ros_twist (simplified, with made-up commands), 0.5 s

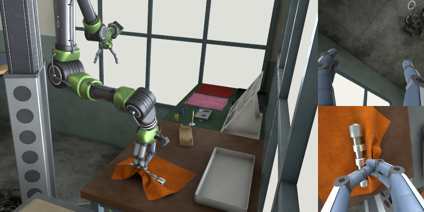R 296 -425 58, -16 -13 -98, -76 -61 20, 0, tips 0 -1 142, 12 -2 144, -12 3 146. L 253 741 164, 0 0 -100, -100 0 0, 126, tips 0 75 145, 12 -74 147, -12 -74 147. Base. Camera 125 -1246 593, 24 90 -35, 97 -24 5

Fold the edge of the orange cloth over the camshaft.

right_twist: {linear: {x: 0.081, y: 0.065, z: -0.026}, angular: {x: -0.25, y: 0.30, z: 0.00}}
right_gripper: {position: 0.001}
right_thumb: {thumb_x: 0.000, thumb_y: 0.000, thumb_z: 0.000}
right_index: {index_x: 0.000, index_y: 0.000, index_z: 0.000}
right_middle: {middle_x: 0.000, middle_y: 0.000, middle_z: 0.000}
left_twist: {linear: {x: 0.000, y: -0.001, z: 0.001}, angular: {x: 0.00, y: 0.00, z: 0.00}}
left_gripper: {position: 0.126}
left_thumb: {thumb_x: 0.000, thumb_y: 0.000, thumb_z: 0.000}
left_index: {index_x: 0.000, index_y: 0.000, index_z: 0.000}
left_middle: {middle_x: 0.000, middle_y: 0.000, middle_z: 0.000}
cmd_vel: {linear: {x: 0.000, y: 0.000}, angular: {z: 0.000}}
